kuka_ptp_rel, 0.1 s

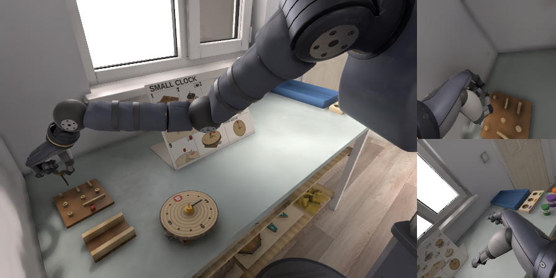R joints -25 32 16 133 66 -38 53, 435 -222 261, 36 88 -30, 92 -39 -3, 96, tips 15 -12 123, 21 106 124, 4 106 125, -13 107 122, -28 104 102. L joints 38 23 90 78 -26 -63 -20, 261 781 84, 0 1 -100, -19 -98 -1, 2, tips 17 -34 106, 19 -58 108, 6 -44 64, -10 -42 58, -22 -41 52. Torso joints 742. Base. Camera -274 444 497, 84 -13 -52, -15 -99 0

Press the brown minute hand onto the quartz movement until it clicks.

R: PTP_REL {A1 0.08, A2 0.02, A3 0.08, A4 0.14, A5 -0.11, A6 -0.17, A7 0.24}
L: PTP_REL {A1 1.63, A2 -2.60, A3 0.39, A4 3.03, A5 -5.38, A6 0.91, A7 6.06}
L: GRIP(0.0)
SET_torso({t1 -1.1})
